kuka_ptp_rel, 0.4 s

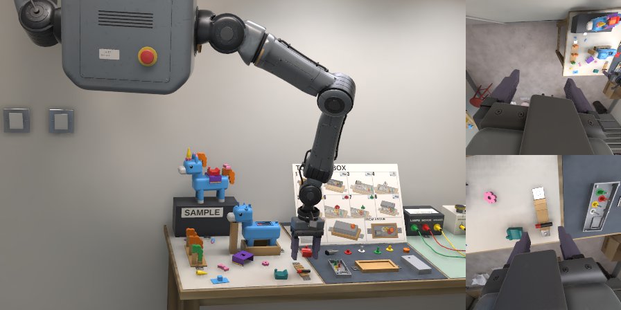R joints -2 69 -58 80 -28 -13 70, 188 -524 68, 0 0 -100, 24 -97 0, 58. L joints 148 23 -125 136 -47 31 -162, 320 108 591, 0 0 -100, 0 -100 0, 94. Torso joints 712. Base. Camera -1589 -297 838, 97 1 -25, 3 -100 6

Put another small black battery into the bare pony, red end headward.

R: PTP_REL {A1 0.12, A2 -1.07, A3 -0.02, A4 -1.42, A5 0.16, A6 0.19, A7 -0.23}
